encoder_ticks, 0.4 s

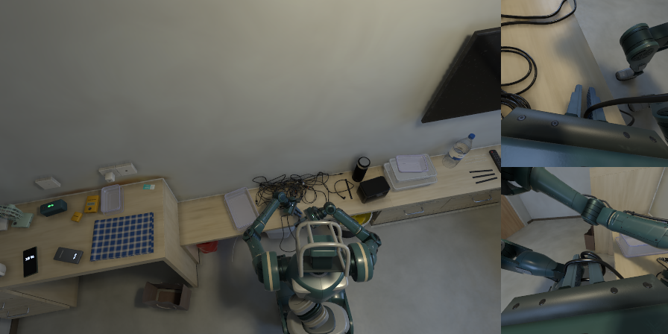R joints 30 29 -40 115 103 -69 -58, 322 34 195, -30 91 -30, 94 33 8, 14. L joints 49 15 -57 68 87 -81 -80, 461 -14 17, -30 -59 -75, -89 46 -1, 11. Torso joints 82. Base. Camera -318 226 1998, 51 2 -86, -8 -99 -7
2389,2373,1590,3353,3219,1263,1382,14,2607,2220,1394,2821,3037,1126,1143,11,82,0,0,2048

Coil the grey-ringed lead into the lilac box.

2369,2326,1673,3335,3110,1460,1354,0,2588,2235,1408,2841,3039,1149,1175,11,82,0,0,2048
